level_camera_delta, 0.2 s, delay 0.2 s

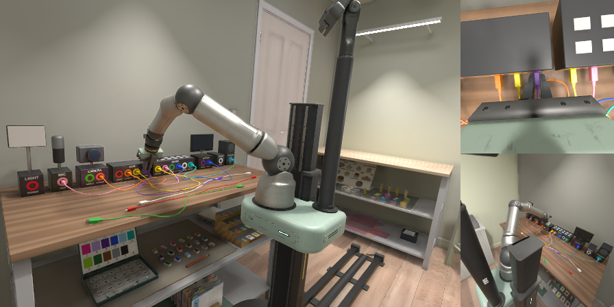R -400 313 1177, -30 91 30, 71 0 70, 11. Base. Camera 364, 1 17 99, 100 -6 0

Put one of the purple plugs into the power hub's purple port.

R501500499500500500511 B500500500
